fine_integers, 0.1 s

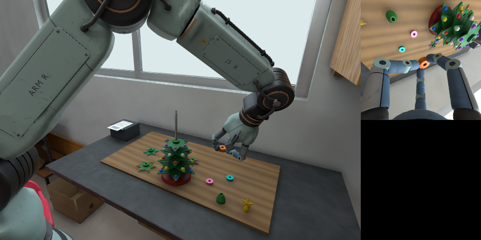R 473 -214 176, 21 47 -86, 34 78 52, 20, tips 0 -12 132, 19 10 147, -18 9 147. Base. Camera -35 -435 482, 73 58 -36, 62 -78 0
47300,-21352,17625,5964,28612,7984,1966,0,-1189,13240,1881,1016,14748,-1794,933,14713,0,0,0

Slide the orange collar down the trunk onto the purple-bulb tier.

46384,-18114,21429,7417,28029,7941,507,0,-1197,13240,1023,905,14457,-1007,840,14427,-23,13,-1
